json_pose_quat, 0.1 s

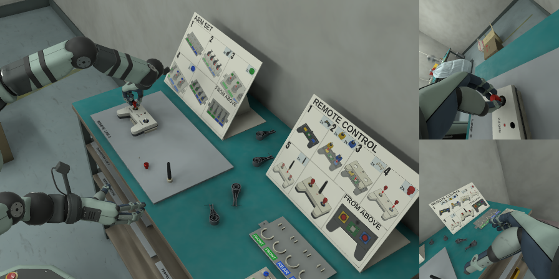R 511 -129 263, 41 82 -40, 86 -50 -13, 81, tips 13 -10 103, 18 89 104, 3 90 105, -11 90 102. L 437 499 63, -1 -1 -100, 90 -44 -1, 10, tips 13 -29 105, 20 -52 106, 5 -51 105, -8 -34 53. Base. Camera 715 -875 1099, -1 75 -66, 100 1 0
{"right": {"position": [0.511, -0.129, 0.263], "rotation": [0.319, -0.743, -0.386, -0.444], "gripper": 0.081, "thumb": [0.013, -0.010, 0.103], "index": [0.018, 0.089, 0.104], "middle": [0.003, 0.090, 0.105], "ring": [-0.011, 0.090, 0.102]}, "left": {"position": [0.437, 0.499, 0.063], "rotation": [0.000, -0.849, -0.528, 0.005], "gripper": 0.010, "thumb": [0.013, -0.029, 0.105], "index": [0.020, -0.052, 0.106], "middle": [0.005, -0.051, 0.105], "ring": [-0.008, -0.034, 0.053]}, "base": [0.000, 0.000, 0.000]}

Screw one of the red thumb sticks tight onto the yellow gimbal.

{"right": {"position": [0.510, -0.129, 0.263]}, "left": {"position": [0.437, 0.499, 0.062], "rotation": [0.001, -0.930, -0.368, 0.006], "gripper": 0.000, "thumb": [0.012, -0.034, 0.104], "index": [0.019, -0.049, 0.105]}}
